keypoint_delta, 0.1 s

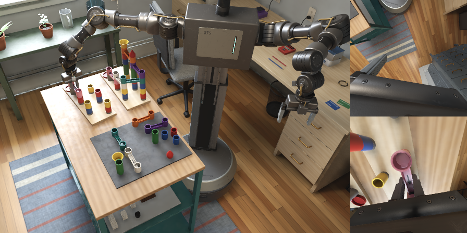R -560 1270 1478, 0 100 0, -80 0 -60, 21. L 527 949 933, 0 100 -1, 99 0 -11, 110. Base. Camera 1368, 2 71 70, 100 -3 0

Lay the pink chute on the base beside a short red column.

R500505500483500487517500512 L500500500 B500500500
